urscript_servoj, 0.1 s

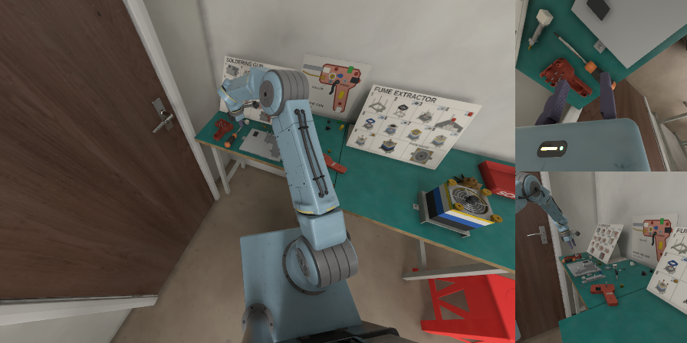R joints -7 50 18 74 -50 62 -91, 696 155 130, 21 -15 -97, -91 -39 -13, 49. Torso joints 511. Head -9 55. Camera 11 174 688, 57 -8 -82, -15 -99 0
servoj([-0.1275, 0.8755, 0.3206, 1.2924, -0.8736, 1.0828, -1.5943])
rq_move(81)
set_torso([0.511])
set_head([-0.1488, 0.9600])

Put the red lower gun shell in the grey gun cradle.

servoj([-0.2034, 1.0134, 0.3237, 1.0763, -0.9528, 1.1714, -1.8429])
